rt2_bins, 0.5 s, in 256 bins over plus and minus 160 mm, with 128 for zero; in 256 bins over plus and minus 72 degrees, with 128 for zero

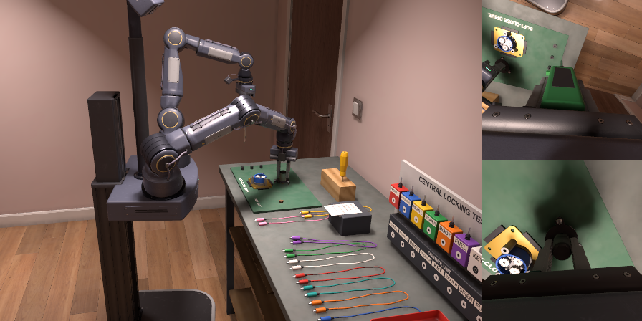R 540 136 52, 0 0 -100, 94 -34 0, 28. L 381 329 286, 0 0 -100, -37 93 0, 42. Base. Camera 271 -1690 830, 4 93 -36, 100 -4 1

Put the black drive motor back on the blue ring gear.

0 110 127 164 128 128 128 254 128 128 128 128 128 128 181 128 128 128
